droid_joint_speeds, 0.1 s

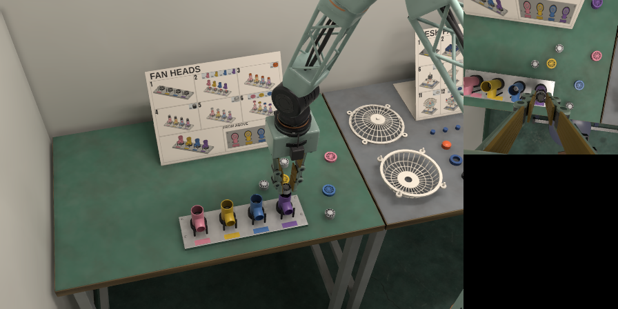R joints 53 41 122 -1 17 38, 413 -515 931, 0 0 -100, -100 0 0, 28. Torso joints 215. Base. Camera 758 383 2144, -14 -64 -75, -98 22 -1

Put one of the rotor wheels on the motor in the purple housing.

[0.00, 0.00, 0.00, 0.00, 0.00, 0.00, 0.87, 0.000, 0.000, 0.000, 0.00]
